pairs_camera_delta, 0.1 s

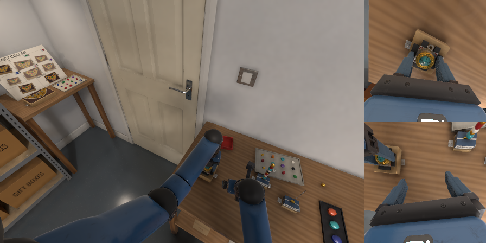R 230 279 716, 11 31 94, 97 17 -17, 94. L 126 228 845, -1 72 70, 97 17 -17, 54. Base. Camera 802, 0 -71 -70

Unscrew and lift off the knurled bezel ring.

L: position x=+0 y=+0 z=+0 rotation rx=+0.0 ry=-0.4 rz=-0.3 grip=-40 | base forward=+0 left=+0 turn_left=+0.0
